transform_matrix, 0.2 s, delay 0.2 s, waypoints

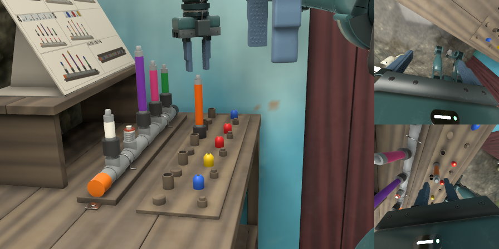R 411 -416 198, 0 0 -100, -92 -39 0, 36. L 368 224 321, 0 0 -100, 0 -100 0, 110. Base. Camera 453 629 365, -1 -96 -29, -100 2 -4
right matrix: 0.395 -0.919 -0.004 0.411 -0.919 -0.395 0.001 -0.416 -0.003 0.003 -1.000 0.198; gripper: 0.036
left matrix: 1.000 0.001 0.002 0.368 0.001 -1.000 -0.001 0.224 0.002 0.001 -1.000 0.321; gripper: 0.110
base: 0.000 0.000 0.000

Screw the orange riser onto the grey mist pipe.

right matrix: 0.397 -0.918 -0.005 0.411 -0.918 -0.397 0.001 -0.416 -0.003 0.005 -1.000 0.188
left matrix: 1.000 0.001 0.002 0.368 0.001 -1.000 0.000 0.224 0.002 0.000 -1.000 0.321
